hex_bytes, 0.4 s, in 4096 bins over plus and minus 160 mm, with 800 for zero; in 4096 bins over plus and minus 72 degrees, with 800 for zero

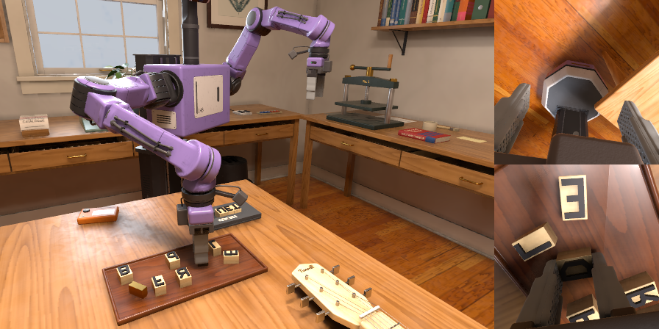R -94 413 630, 0 100 0, 23 0 -97, 33. L 239 124 1166, 0 100 0, -45 0 -89, 94. Base. Camera 444, 1 31 95, 100 -2 0

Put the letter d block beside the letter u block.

8037F1745800800800FFF800800800800800800000800800800
